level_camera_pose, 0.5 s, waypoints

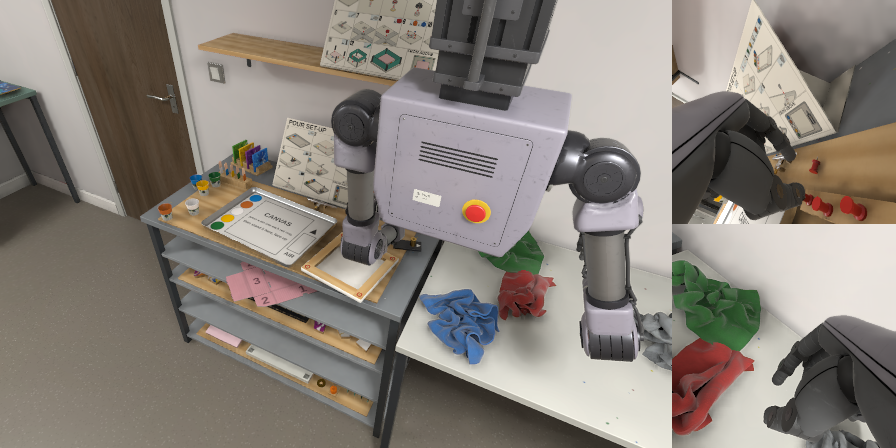R 706 766 881, -4 100 -7, 44 8 89, 11, tips 15 28 125, 22 65 126, 5 43 74, -11 40 66, -27 38 59. L 122 921 1257, -39 87 31, 17 40 -90, 12, tips 16 -27 125, 22 -65 126, 5 -44 74, -11 -40 66, -27 -37 59. Base. Camera 1019, 1 61 79, 100 -2 0
R676691470496600493544508589011t500500500i500500500m500500500r500500500l500500500 L531730564461587531517540410012t500500500i500500500m500500500r500500500l500500500 B500500500

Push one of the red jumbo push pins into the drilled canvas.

Rm500500499r500499499 L524731571480595522569530434013
